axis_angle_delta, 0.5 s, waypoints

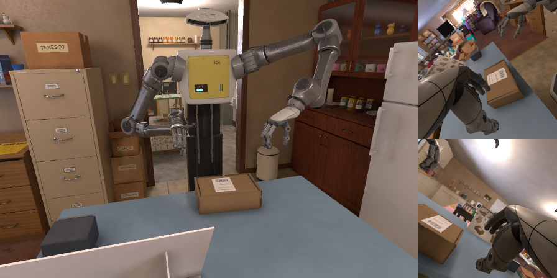R 396 -172 172, 64 -3 -77, 77 -3 64, 65, tips 12 10 134, 25 91 136, 7 91 135, -12 92 131. L 562 183 229, 1 -2 -100, -17 98 -2, 66, tips 12 -10 134, 25 -91 135, 7 -92 135, -12 -92 131. Base. Camera 1403 -227 542, -94 16 -31, 18 98 -2

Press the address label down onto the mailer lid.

right position: 0.1 -0.1 -0.1; rotation: 0.62 0.49 -0.61 0.1; gripper: 6.5; thumb: 0.0 0.0 0.0; index: 0.0 0.0 0.0; middle: 0.0 0.0 0.0; ring: 0.0 0.0 0.0
left position: 0.1 0.1 0.0; rotation: 0.53 0.81 -0.24 0.6; gripper: 6.5; thumb: 0.0 0.0 0.0; index: 0.0 0.0 0.0; middle: 0.0 0.0 0.0; ring: 0.0 0.0 0.0
base: 0.0 0.0 0.0
